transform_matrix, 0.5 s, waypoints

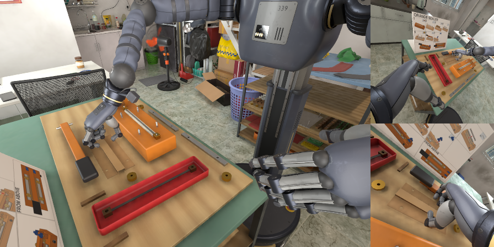R 660 -178 52, -1 0 -100, 100 -2 -1, 22, tips 17 22 106, 16 73 108, 7 44 74, -10 40 66, -22 39 60. L 517 298 255, -36 -74 -57, -93 31 18, 96, tips 15 12 123, 21 -106 124, 4 -106 125, -13 -107 122, -28 -104 102. Base. Camera 766 371 441, -51 -67 -54, -78 63 -3
right matrix: 0.019 1.000 -0.012 0.660 1.000 -0.019 0.000 -0.178 0.000 -0.012 -1.000 0.052; gripper: 0.022; thumb: 0.017 0.022 0.106; index: 0.016 0.073 0.108; middle: 0.007 0.044 0.074; ring: -0.010 0.040 0.066; little: -0.022 0.039 0.060
left matrix: -0.039 -0.934 -0.356 0.517 -0.595 0.308 -0.742 0.298 0.803 0.183 -0.568 0.255; gripper: 0.096; thumb: 0.015 0.012 0.123; index: 0.021 -0.106 0.124; middle: 0.004 -0.106 0.125; ring: -0.013 -0.107 0.122; little: -0.028 -0.104 0.102
base: 0.000 0.000 0.000

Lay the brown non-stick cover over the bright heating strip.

right matrix: 0.012 1.000 -0.004 0.660 1.000 -0.012 0.002 -0.177 0.002 -0.005 -1.000 0.009; gripper: 0.021; thumb: 0.017 0.021 0.106; little: -0.021 0.040 0.059
left matrix: -0.040 -0.934 -0.356 0.517 -0.595 0.309 -0.742 0.298 0.803 0.182 -0.568 0.255
